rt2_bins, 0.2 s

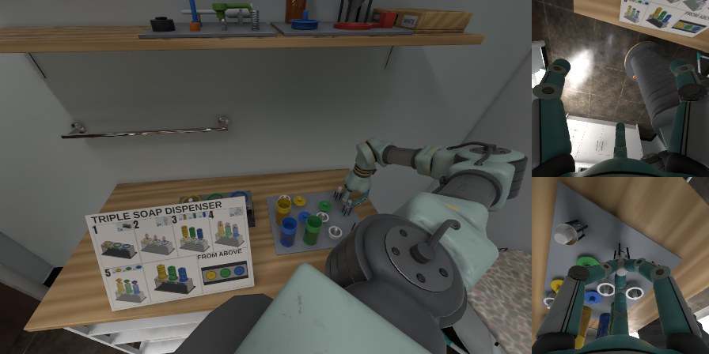R 173 -694 88, 0 0 -100, -74 68 0, 11, tips 0 -13 146, 13 7 147, -11 6 146. L 430 141 483, 0 0 -100, 0 -100 0, 142, tips 0 82 147, 71 -41 147, -71 -41 147. Base. Head -50 41. Camera 79 -67 693, 48 -57 -66, -76 -65 0

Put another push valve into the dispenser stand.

0 130 130 162 128 128 128 255 128 128 128 128 128 128 128 128 128 128 128 128 128 128 128 0 128 128 128 128 128 128 128 128 128 128 128 128 128 128
